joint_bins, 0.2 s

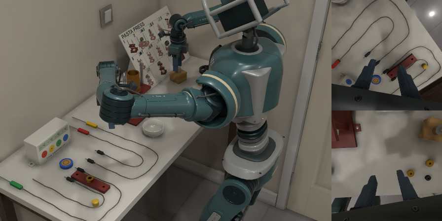R joints 97 56 -99 109 -88 86 43, 436 -249 1030, 1 -2 -100, 18 -98 2, 40. L joints 124 59 -124 116 -77 78 -95, 403 270 1064, 0 -1 -100, -56 83 -1, 44. Torso joints 465. Base. Camera -448 1280 2021, 43 -70 -57, -85 -52 0

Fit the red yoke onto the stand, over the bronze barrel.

121 155 121 141 117 118 129 93 107 142 128 118 110 121 124 101 127 128 128 128
